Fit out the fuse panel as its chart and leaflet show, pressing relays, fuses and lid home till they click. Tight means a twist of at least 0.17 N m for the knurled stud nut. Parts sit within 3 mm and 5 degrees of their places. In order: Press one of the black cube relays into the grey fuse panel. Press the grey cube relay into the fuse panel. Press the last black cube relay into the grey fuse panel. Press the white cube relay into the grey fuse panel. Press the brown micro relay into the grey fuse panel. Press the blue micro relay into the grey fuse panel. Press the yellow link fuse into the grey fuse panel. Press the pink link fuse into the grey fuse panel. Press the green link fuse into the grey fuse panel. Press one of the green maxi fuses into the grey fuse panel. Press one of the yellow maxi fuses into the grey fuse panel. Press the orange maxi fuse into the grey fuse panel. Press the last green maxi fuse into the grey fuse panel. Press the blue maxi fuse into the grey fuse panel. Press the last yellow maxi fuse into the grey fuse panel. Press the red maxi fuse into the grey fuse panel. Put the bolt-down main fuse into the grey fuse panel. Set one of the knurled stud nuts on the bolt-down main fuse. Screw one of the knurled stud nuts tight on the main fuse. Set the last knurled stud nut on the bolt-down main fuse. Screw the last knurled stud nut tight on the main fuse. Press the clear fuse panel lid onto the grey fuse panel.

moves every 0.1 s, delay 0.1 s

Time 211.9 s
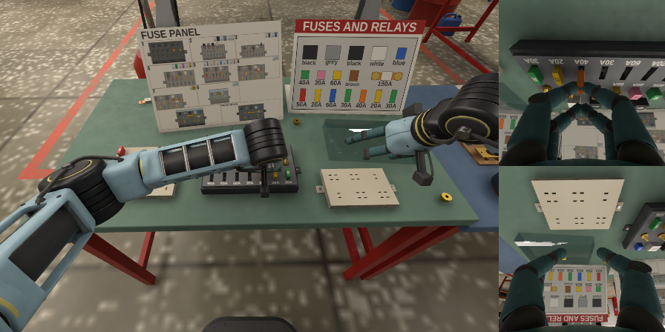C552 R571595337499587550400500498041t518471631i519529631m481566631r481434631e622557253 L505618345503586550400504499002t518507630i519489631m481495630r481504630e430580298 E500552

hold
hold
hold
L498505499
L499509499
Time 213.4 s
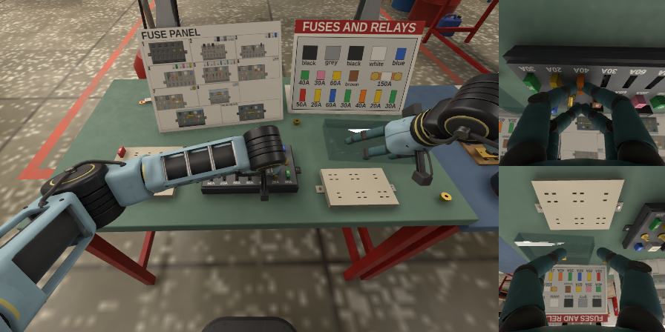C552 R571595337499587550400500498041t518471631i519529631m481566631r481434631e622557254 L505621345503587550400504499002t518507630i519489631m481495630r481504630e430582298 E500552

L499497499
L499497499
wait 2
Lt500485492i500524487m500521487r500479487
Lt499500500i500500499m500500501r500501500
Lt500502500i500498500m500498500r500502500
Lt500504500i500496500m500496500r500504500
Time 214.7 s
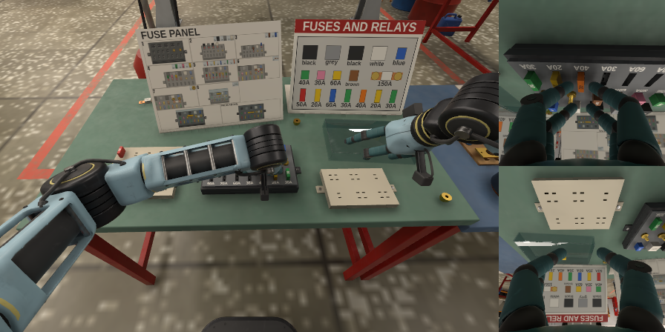C552 R571595337499587550400500498041t518471631i519529631m481566631r481434631e622557253 L505620345503586550400504499021t518518631i519481631m481484631r481516631e430581298 E500552

hold
L498494499
L496483499
L485477498
L467478497
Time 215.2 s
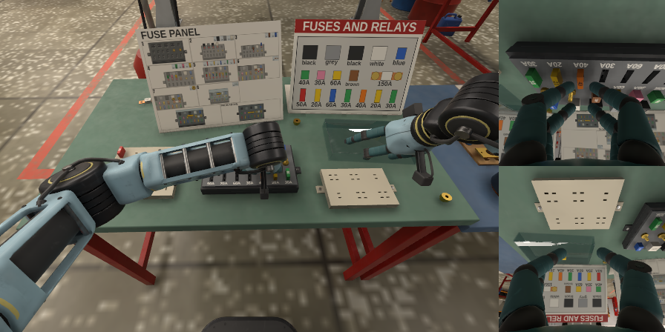C552 R571595337499587550400500498041t518471631i519529631m481566631r481434631e622557253 L504617345503586550400504499020t518518630i519482631m481483631r481517631e429580298 E500552

L449485496500500501500e454492493
L436492495
L431497495
L429499494
L428500494
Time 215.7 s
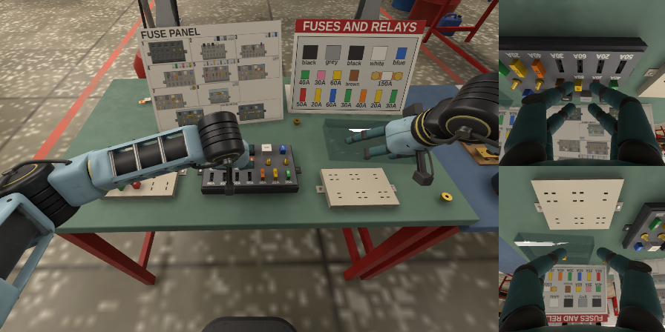C552 R571594337499587550400500498041t518471631i519529631m481566631r481434631e622557253 L482613343503586551400503500020t518518630i519482631m481483631r481517631e408578293 E500552

L428500495499499502500
L427500495
L428500495
L428500494e452479454
L428500494500500501500e456476451
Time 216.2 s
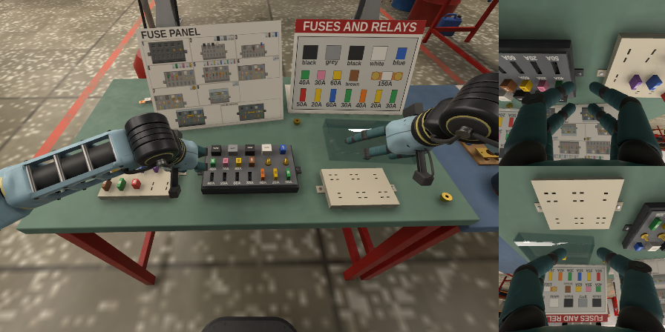C552 R571594337499587550400500498041t518471631i519529631m481566631r481434631e623557253 L451613342501587550400502499020t518518630i519482631m481483631r481517631e387573277 E500552

L428500494500500502500e461473450
L429499495
L429499495
L429499495500499501500
L434505495500499501500
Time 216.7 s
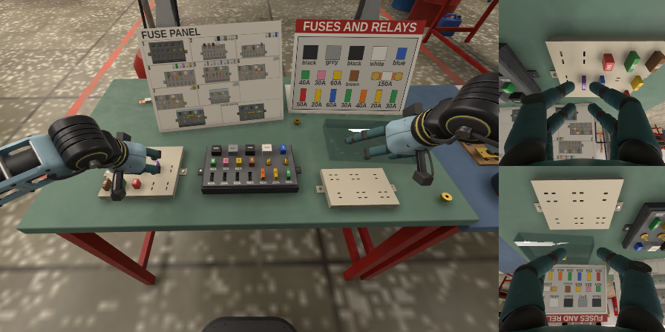C552 R571594337499587550400500498041t518471631i519529631m481566631r481434631e623557253 L425613340500587550400500499020t518518630i519482631m481483631r481517631e373562257 E500552

L445515495
L461524496
L478528497
L490524498
L497515499
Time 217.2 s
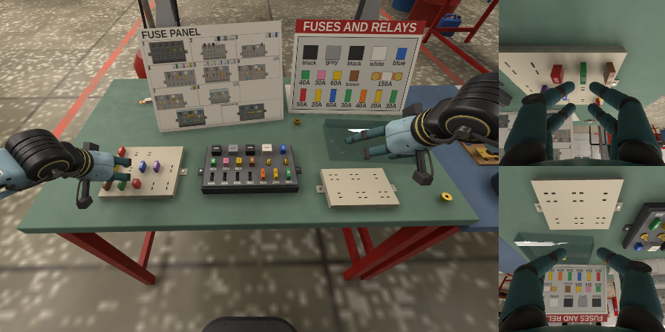C552 R571594337499587550400500498041t518471631i519529631m481566631r481434631e623557254 L410621339499587550400500499020t518518630i519482631m481483631r481517631e371558248 E500552

hold
L500502499
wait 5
L501499499
hold
hold
L501500499t500496500i500505500m500505500r500496500
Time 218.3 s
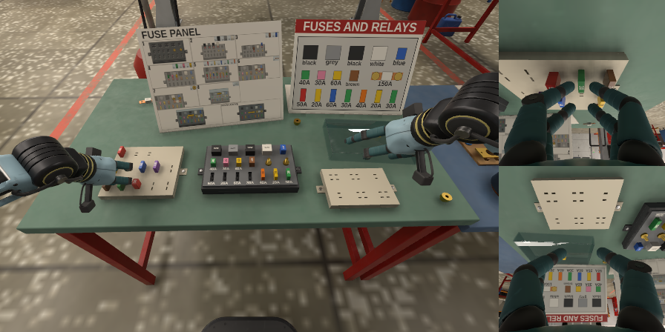C552 R571594337499587550400500498041t518471631i519529631m481566631r481434631e623557254 L410623339499587550400500499020t518518630i519482631m481483631r481517631e371559248 E500552

hold
Li500505500m500505500
Lt500496500i500505500m500505500r500496500
Li500505500m500505500r500496500
Lt500496500i500505500m500505500r500496500
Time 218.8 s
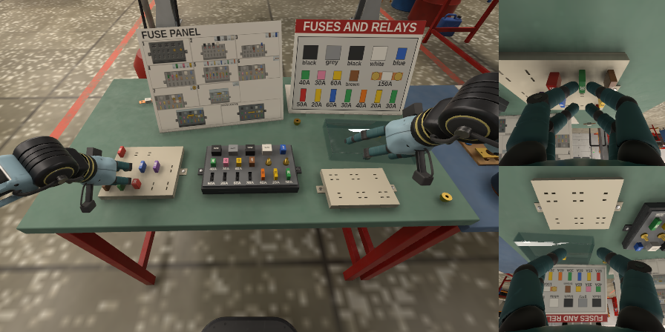C552 R571594337499587550400500498041t518471631i519529631m481566631r481434631e623557254 L410623339499587550400500499007t518512631i519489631m481490631r481512631e371559248 E500552

Lt500501500i500501500m500505500r500496500
Li500500499m500505500r500496500
Lr500496500
Lr500496500
Lt500495499i500509497m500508496r500493497
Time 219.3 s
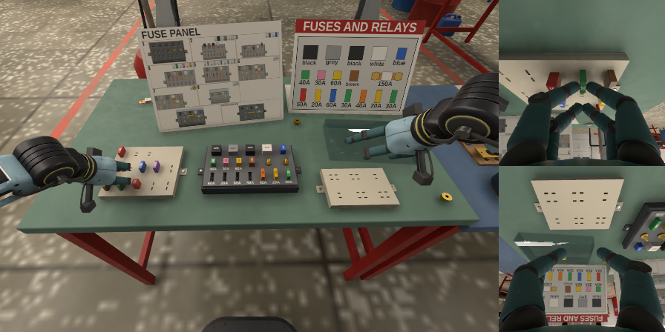C552 R571594337499587550400500498041t518471631i519529631m481566631r481434631e623557254 L410623339499587550400500499008t518514631i519489631m481494632r481508631e371559248 E500552

Lt500484493i500525487m500524485r500477486
Lt500475486i500537474m500536471r500465473
Lt500473483i500538470m500538467r500463469
L500493499
L500483499
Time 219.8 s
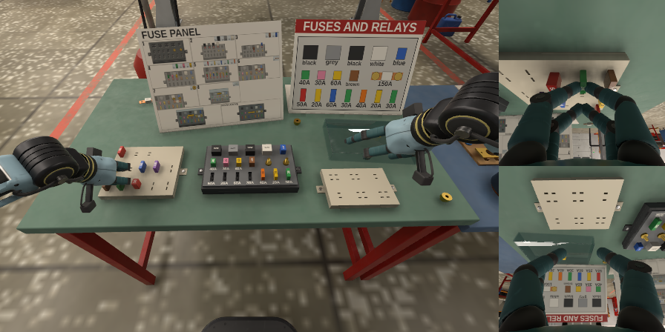C552 R571594337499587550400500498041t518471631i519529631m481566631r481434631e623557254 L410623339499587550400500499002t518510629i519492630m481496630r481505630e371559248 E500552

L503470499t500475485
L509459500
L523461501
L541473502
L556486503
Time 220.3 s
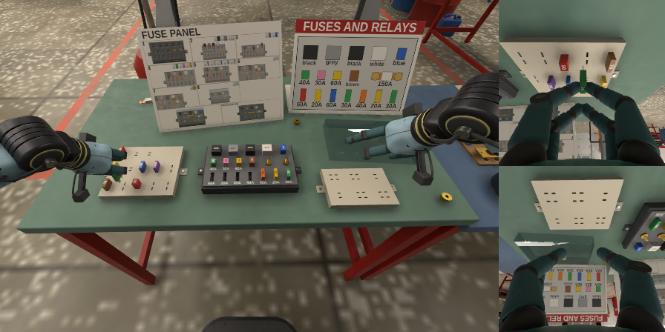C552 R571594337499587550400500498041t518471631i519529631m481566631r481434631e623557254 L416610340499587550400500498002t518510629i519492630m481496630r481505630e371558251 E500552

L564494504e517523546
L567498504500500499500
L568499503
L568499503
L568499503501501499500
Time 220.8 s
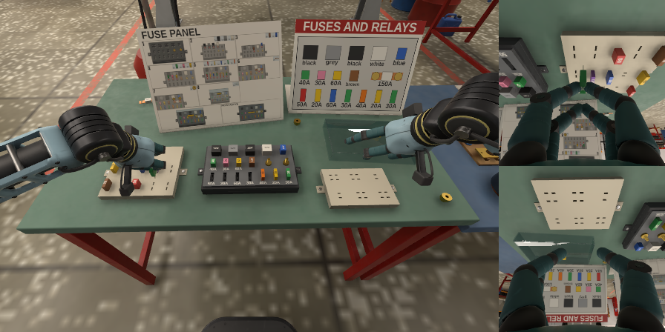C552 R571595337499587550400500498041t518471631i519529631m481566631r481434631e623557253 L442609341499587550400500498002t518510629i519492630m481496630r481505630e380568270 E500552

L568499503
L569499504501501498500e547515546
L568499503
L568499503
L567499503500500499500
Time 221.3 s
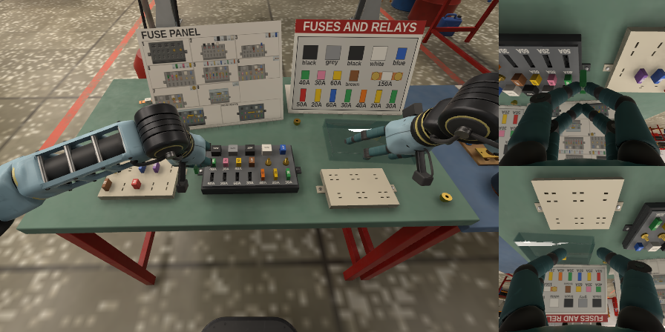C552 R571595337499587550400500498041t518471631i519529631m481566631r481434631e622557253 L472609343501587550400502499002t518510629i519492630m481496630r481505630e398575288 E500552

L568499503
L565502503
L560506502
L546512501501501499500
L528518500
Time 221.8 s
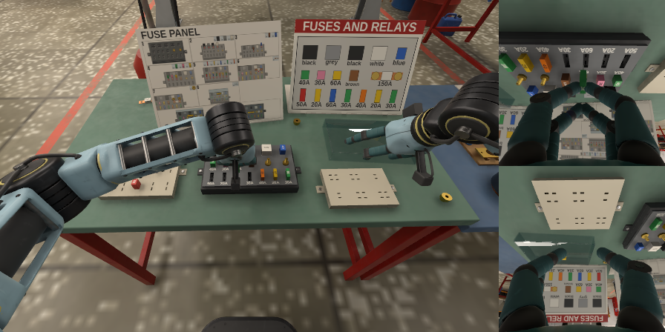C552 R571595337499587550400500498041t518471631i519529631m481566631r481434631e622557253 L494611345501587550400502499002t518510629i519492630m481496630r481505630e421577298 E500552

L512518499
L502513499
hold
L499502499500500499500
L499500499
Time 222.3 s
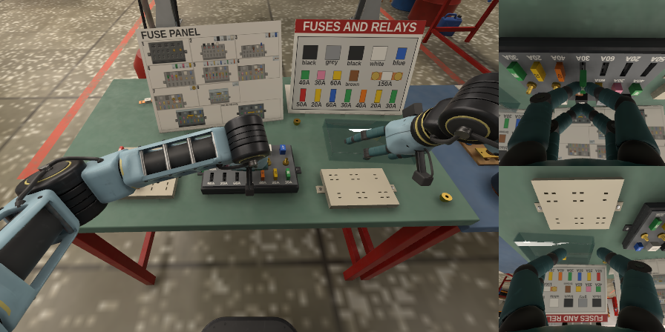C552 R571595337499587550400500498041t518471631i519529631m481566631r481434631e622557253 L497616345502586550400503499002t518510629i519492630m481496630r481505630e423579297 E500552

hold
hold
hold
L498500499e499496502
L497500499e499496502
hold
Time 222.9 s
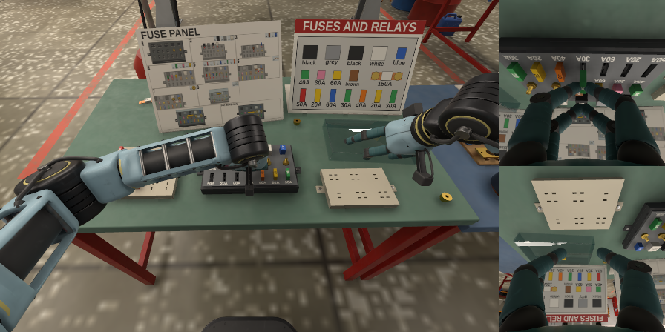C552 R571594337499587550400500498041t518471631i519529631m481566631r481434631e622557253 L497616345502586550400503499002t518510629i519492630m481496630r481505630e423579298 E500552

hold
Li500538469
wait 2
L501501499501499502500
L502503499501498503500
L502504499
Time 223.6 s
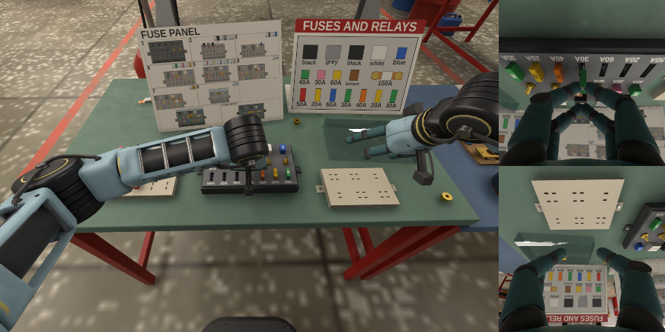C552 R571594337499587550400500498041t518471631i519529631m481566631r481434631e622557253 L497616345501586551400502498002t518510629i519492630m481496630r481505630e423578298 E500552

L501505499
L500507499
L499509499
L499507499
hold
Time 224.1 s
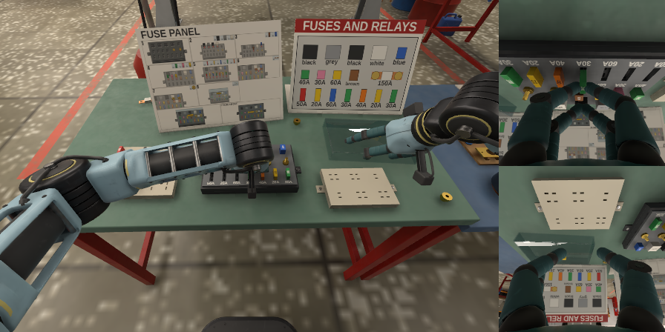C552 R571594337499587550400500498041t518471631i519529631m481566631r481434631e622557253 L498619345499586551400500498002t518510629i519492630m481496630r481505630e424579298 E500552

hold
hold
L499505499
L499509499
L499511499
L498512499
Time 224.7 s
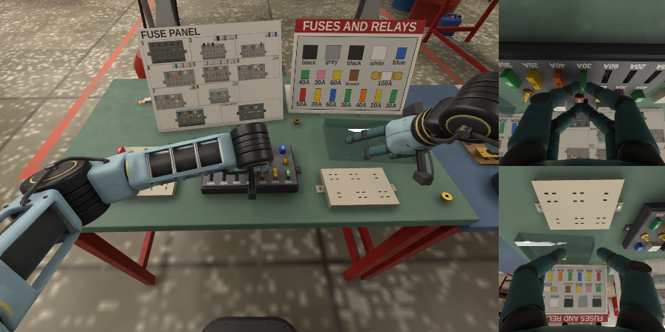C552 R571594337499587550400500498041t518471631i519529631m481566631r481434631e622557254 L498620345499586551400500498002t518510629i519492630m481496630r481505630e424580298 E500552

L498512499
L498512500
hold
hold
L499505499
L499501499
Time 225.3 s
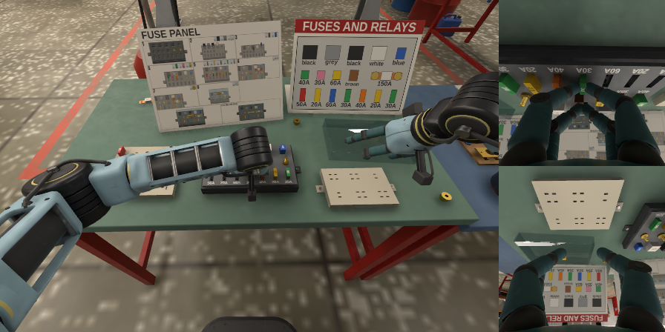C552 R571594337499587550400500498041t518471631i519529631m481566631r481434631e622557254 L498621346499586551400501498002t518510629i519492630m481496630r481505630e424581298 E500552

L499498499
L499496499
L499496499
hold
hold
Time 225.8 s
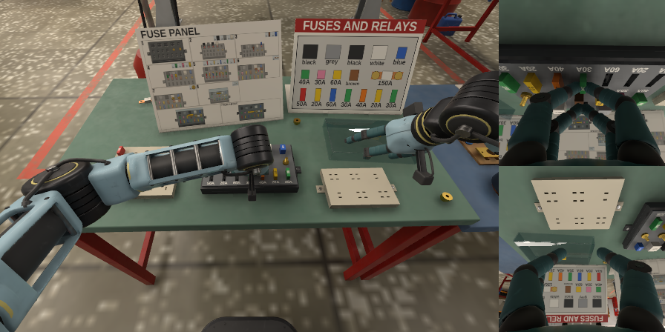C552 R571594337499587550400500498041t518471631i519529631m481566631r481434631e622557253 L498621345499586551400500498002t518510629i519492630m481496630r481505630e424580297 E500552

Lt500480490i500530480m500531478r500471480
Lt500493497i500511495m500512494r500489495
Lt500501500i500499500m500499500r500501500
Lt500503500i500497500m500497500r500503500
L499498499t500505500i500496500m500495500r500505500
Lt500507500i500493500m500490500r500508500
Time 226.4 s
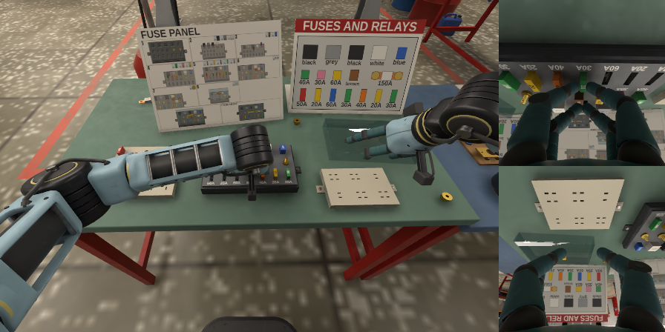C552 R571594337499587550400500498041t518471631i519529631m481566631r481434631e622557253 L498620345499586551400500498009t519514630i519489631m481493631r481509630e424580297 E500552

Lt500506501m500490500r500508500
Lt500501501
hold
hold
L498498499
L497488499
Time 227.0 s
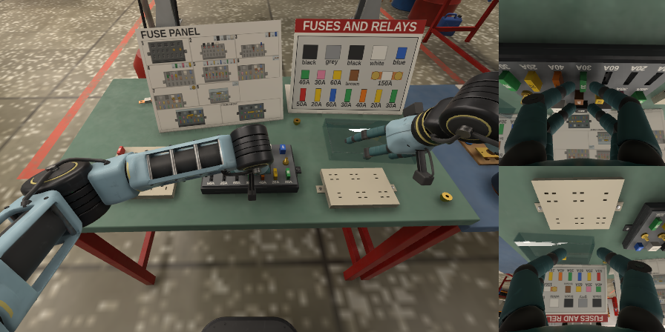C552 R571594337499587550400500498041t518471631i519529631m481566631r481434631e622557253 L498620345499586551400500498018t519518631i519483631m481483631r481517630e424580297 E500552

L491478500
L474476502
L454482504
L438490506
L429495507
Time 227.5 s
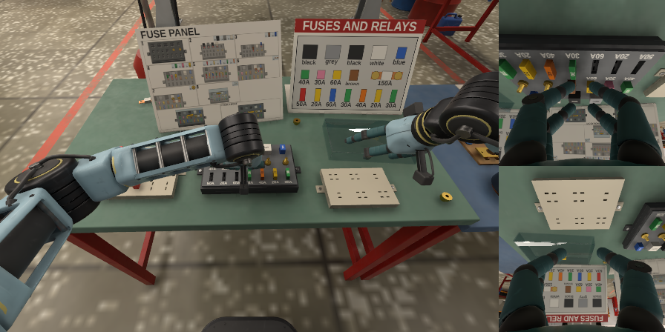C552 R570594337499587550400500498041t518471631i519529631m481566631r481434631e622557253 L489613346499586551400500498018t519517631i519483631m481483631r481517630e414577295 E500552

L426498508500500501500e443490473
L426499508e445487469
L425500508499500501500
L425500507
L425499507
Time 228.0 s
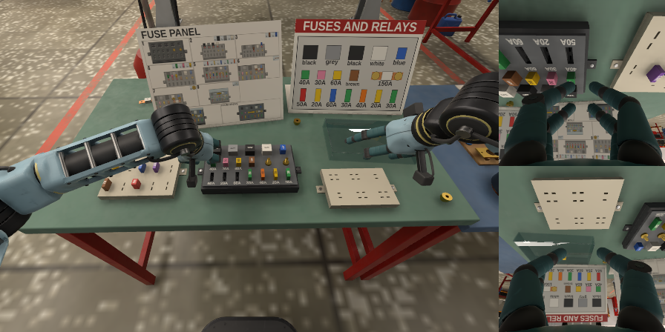C552 R571595337499587550400500498041t518471631i519529631m481566631r481434631e622557253 L460613350499586551400500498018t519517631i519483631m481483631r481517630e392573283 E500552

L425499507
L425499508500500501500
L427501508
L435510507
L447519505
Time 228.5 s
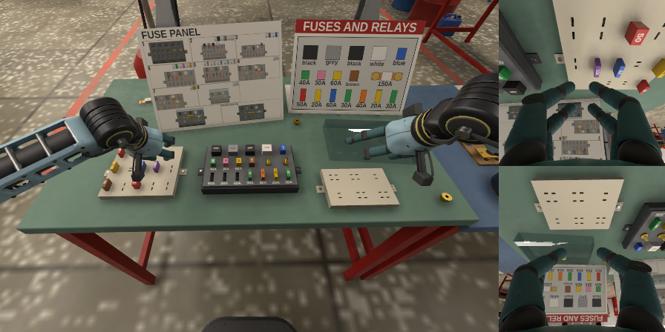C552 R571595337499587550400500498041t518471631i519529631m481566631r481434631e623557253 L431614353499587550400500498018t519517631i519483631m481483631r481517630e379568268 E500552

L465527502
L481528501
L493521499
hold
hold
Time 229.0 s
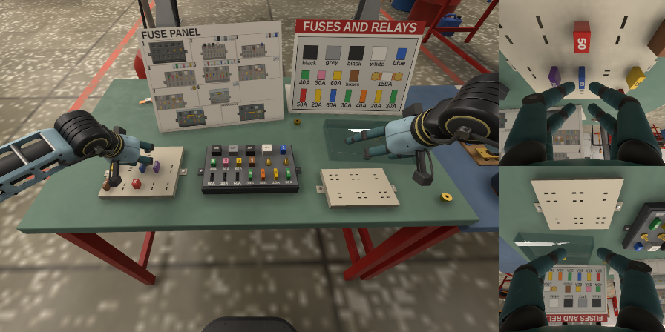C552 R571595337499587550400500498041t518471631i519529631m481566631r481434631e623557253 L420623354499587550400499498018t519517631i519483631m481483631r481517630e377568264 E500552

hold
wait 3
L501499500
L502499500
hold
hold
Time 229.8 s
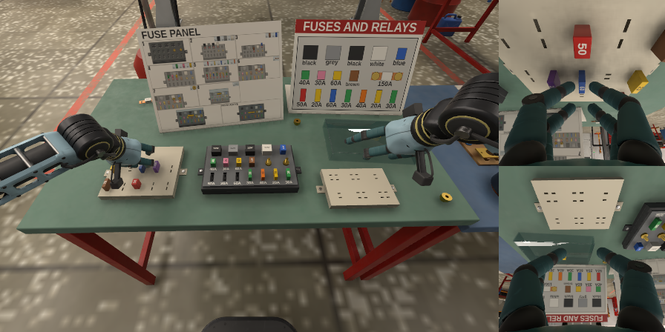C552 R571595337499587550400500498041t518471631i519529631m481566631r481434631e623557253 L420623354498586550400499498018t519517631i519483631m481483631r481517630e378569264 E500552

hold
L499499499
L498499499
hold
hold
hold
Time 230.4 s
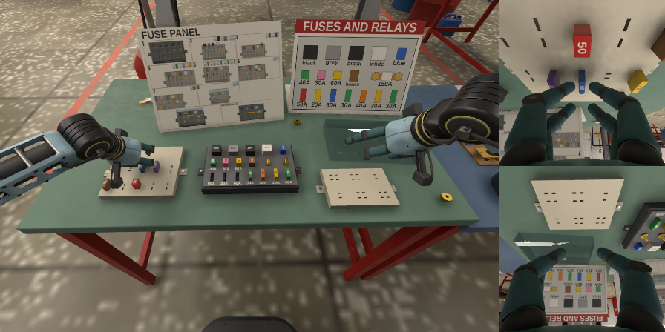C552 R571595337499587550400500498041t518471631i519529631m481566631r481434631e623557253 L420623354498586550400499498018t519517631i519483631m481483631r481517630e377569264 E500552

hold
Lt500496500i500504500m500504500r500496500
hold
Lt500496500i500504500m500504500
Lt500496500i500504500m500504500r500496500
Lt500496500i500504500m500504500
Lt500496500i500504500m500504500r500496500
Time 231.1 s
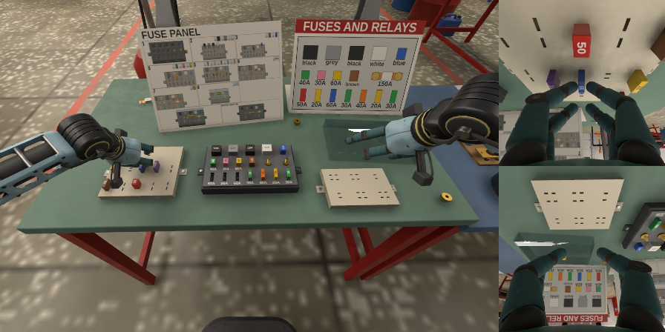C552 R571595337499587550400500498041t518471631i519529631m481566631r481434631e623557253 L420623354498586550400499498008t519512631i519488631m481488631r481512630e377569264 E500552

Lt500501500i500499500m500504500
Lt500501500i500499500m500504500r500496501
L500500499m500504501
Lm500504500r500496500
Lt500494498i500509497m500507497r500493497
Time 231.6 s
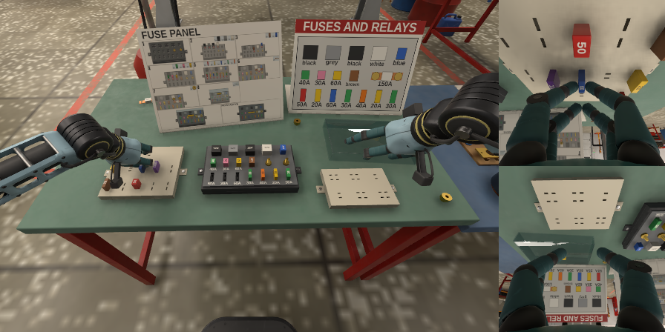C552 R571595337499587550400500498041t518471631i519529631m481566631r481434631e623557253 L420623354498586550400499498009t519512631i519487631m481493631r481508631e377569264 E500552

Lt500483492i500525487m500523486r500477486
Lt500498499i500503499m500504498r500496498
Lt500489495i500518491m500519490r500480490
Lt500479488i500532479m500533477r500467477
Lt500473483i500539470m500539467r500461468
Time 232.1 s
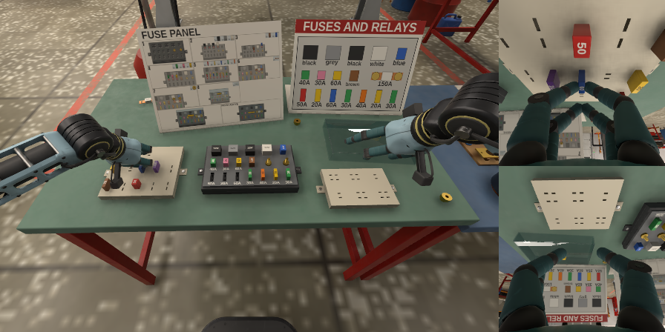C552 R571595337499587550400500498041t518471631i519529631m481566631r481434631e623557253 L420623354498586550400499498003t519509630i519490630m481495630r481505630e377569264 E500552

L500493499
L500482499t500475484m500538468
L504469498e499490503
L511459497e500488506
L525461495500500499500
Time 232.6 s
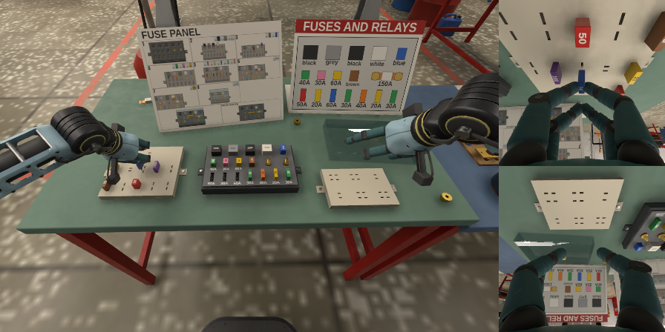C552 R571595337499587550400500498041t518471631i519529631m481566631r481434631e623557253 L421616354498586550400499498002t519509629i519490630m481496630r481505630e377566264 E500552

L544473493
L558486492
L567495491500500499500
L570498490
L570499489500500498500
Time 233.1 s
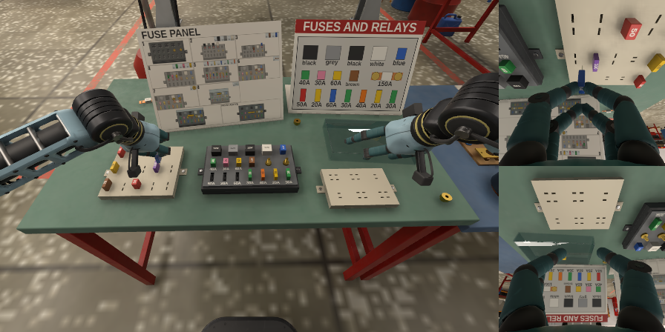C552 R571595337499587550400500498041t518471631i519529631m481566631r481434631e623557253 L442609351499586550400500498002t519508629i519490630m481496630r481505630e384569275 E500552

L570499489e537511538
L570500489500501498500
L570500489
L570500489
L567501490501500498500
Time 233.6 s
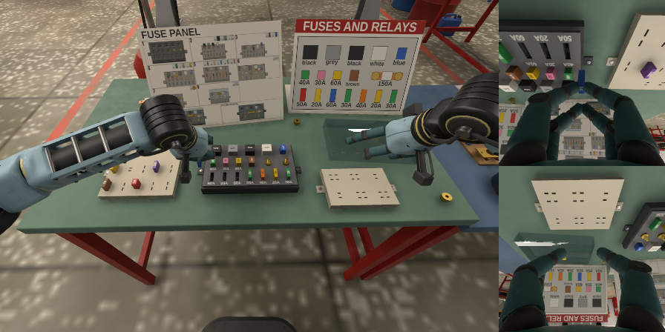C552 R571594337499587550400500498041t518471631i519529631m481566631r481434631e622557253 L470609348501587550400502498002t519508629i519490630m481496630r481505630e400574289 E500552

L563504490
L550510492
L532518494
L515518496
L504513497
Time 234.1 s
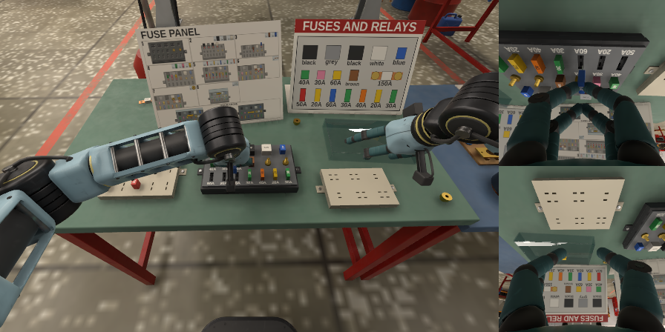C552 R571595337499587550400500498041t518471631i519529631m481566631r481434631e622557253 L488614345502586551400503498002t519508629i519490630m481496630r481505630e414578295 E500552

L500506499
L499502499
hold
hold
hold
hold
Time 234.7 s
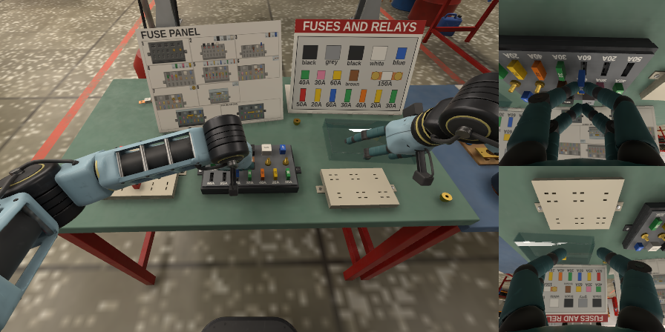C552 R571594337499587550400500498041t518471631i519529631m481566631r481434631e622557253 L489615345502586551400504498002t519508629i519490630m481496630r481505630e415578295 E500552

Lt500476485i500539469
L498499499
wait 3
L498502498
L498503498501500500500
L498505498
L499506499
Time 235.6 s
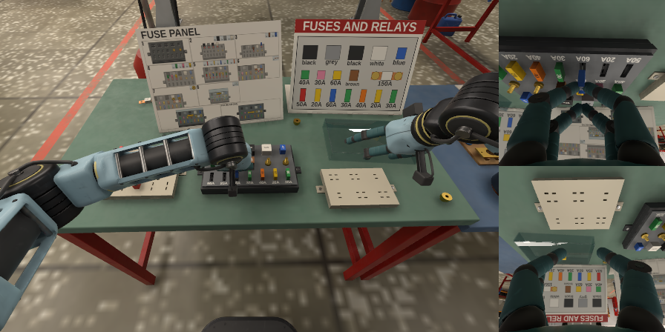C552 R571594337499587550400500498041t518471631i519529631m481566631r481434631e622557253 L488616345502586551400504498002t519508629i519490630m481496630r481505630e414579295 E500552

L499508499
L499509499
L499507499
hold
hold
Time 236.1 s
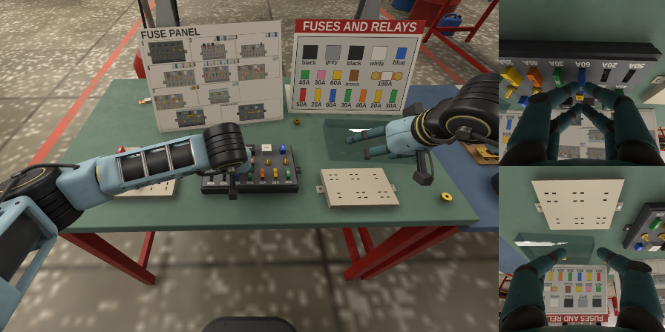C552 R571594337499587550400500498041t518471631i519529631m481566631r481434631e622557253 L488619345502586552400504499002t518508629i519490630m481496630r481505630e414580294 E500552

hold
L498505499
L499509499
L499512499
L499512499e500502499
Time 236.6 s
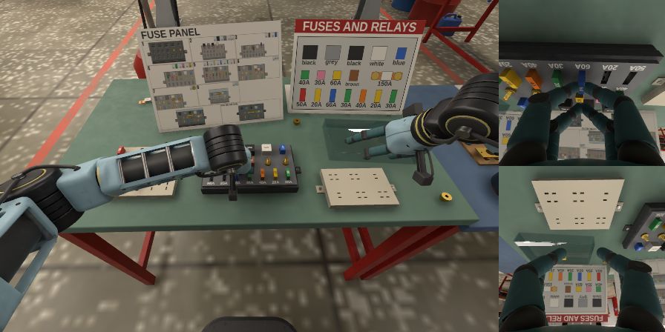C552 R571594337499587550400500498041t518471631i519529631m481566631r481434631e622557254 L488620345503586552400504499002t518508629i519490630m481496630r481505630e414581294 E500552

L498512499t500477486e499501499
L498512500
hold
L498508499t501475485i500538471
L498504499
L498501499
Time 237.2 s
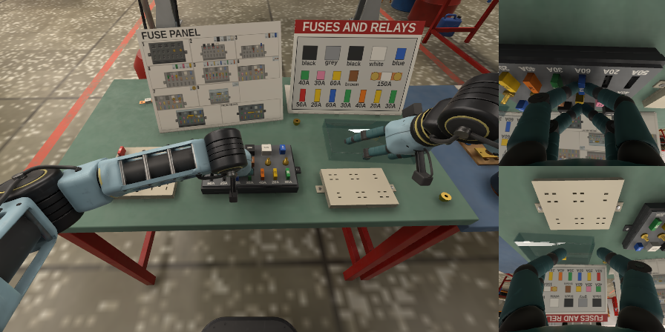C552 R571595337499587550400500498041t518471631i519529631m481566631r481434631e622557254 L488622345503586551400504498002t518508629i519491630m481496630r481505630e414580295 E500552

L498498499
L499496499
L499496499
hold
hold
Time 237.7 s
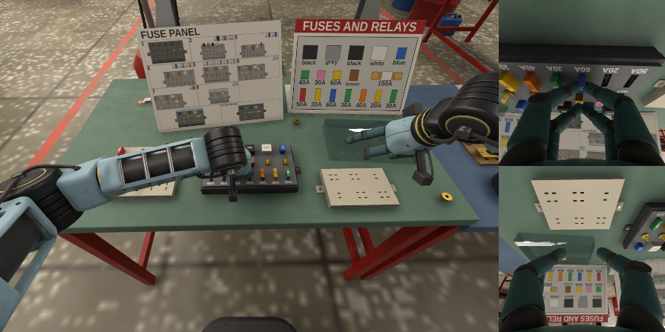C552 R571594337499587550400500498041t518471631i519529631m481566631r481434631e622557253 L488621345502586551400504499002t519509629i519491630m481496630r481505630e414580294 E500552

Lt500480489i500530480m500531478r500469478
Lt500493497i500511495m500512494r500488494
Lt500501500i500499500m500499500r500501500
Lt500503500i500497500m500497500r500503500
Lt500505500i500496500m500495500r500505500
Lt500508501i500494500m500490500r500509500
hold
